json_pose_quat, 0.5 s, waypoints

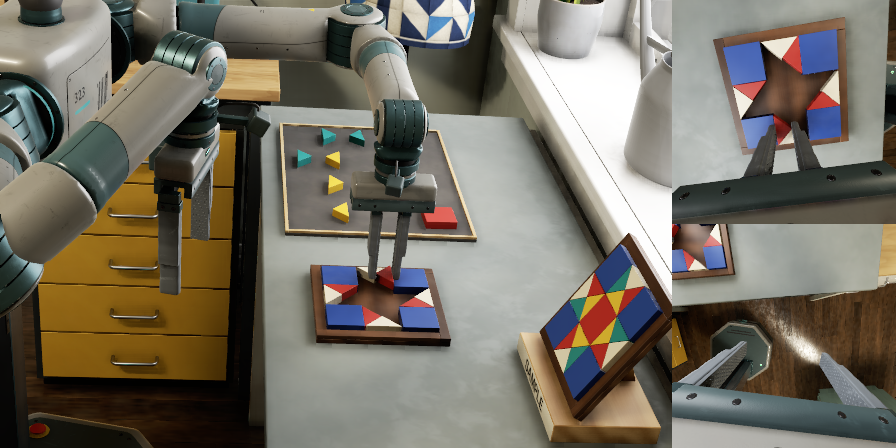R 381 -352 227, 0 0 -100, 0 -100 0, 128. L 612 6 36, 0 0 -100, -98 -22 0, 27. Camera 706 -1547 967, -10 87 -48, 98 16 8
{"right": {"position": [0.381, -0.352, 0.227], "rotation": [0.000, -1.000, 0.001, 0.001], "gripper": 0.128}, "left": {"position": [0.612, 0.006, 0.036], "rotation": [0.000, 0.781, -0.624, 0.002], "gripper": 0.027}}

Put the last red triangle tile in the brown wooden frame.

{"right": {"position": [0.380, -0.352, 0.227]}, "left": {"position": [0.613, 0.009, 0.035], "rotation": [0.000, 0.784, -0.620, 0.001], "gripper": 0.037}}
